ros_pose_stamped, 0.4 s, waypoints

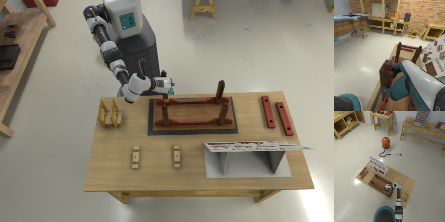R 588 47 230, -49 19 -85, 36 93 0, 22, tips 16 27 124, 23 64 125, 6 64 125, -9 41 58, -21 38 54. Base. Camera 1292 -149 1156, -50 14 -85, 36 93 -6
pose: {position: {x: 0.5877, y: 0.0472, z: 0.2304}, orientation: {x: -0.176, y: -0.945, z: -0.050, w: 0.270}}
gripper: {position: 0.0220}
thumb: {thumb_x: 0.0157, thumb_y: 0.0271, thumb_z: 0.1244}
index: {index_x: 0.0233, index_y: 0.0643, index_z: 0.1254}
middle: {middle_x: 0.0063, middle_y: 0.0639, middle_z: 0.1252}
ring: {ring_x: -0.0094, ring_y: 0.0406, ring_z: 0.0577}
little: {little_x: -0.0206, little_y: 0.0382, little_z: 0.0541}
base: {forward: 0.0000, left: 0.0000, turn_left: 0.000}

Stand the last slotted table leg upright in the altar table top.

pose: {position: {x: 0.5871, y: 0.0475, z: 0.2158}, orientation: {x: -0.176, y: -0.945, z: -0.049, w: 0.272}}
gripper: {position: 0.0072}
thumb: {thumb_x: 0.0190, thumb_y: 0.0560, thumb_z: 0.1135}
index: {index_x: 0.0215, index_y: 0.0504, index_z: 0.1209}
middle: {middle_x: 0.0055, middle_y: 0.0496, middle_z: 0.1191}
ring: {ring_x: -0.0095, ring_y: 0.0407, ring_z: 0.0574}
little: {little_x: -0.0203, little_y: 0.0383, little_z: 0.0544}
base: {forward: 0.0000, left: -0.0001, turn_left: 0.000}
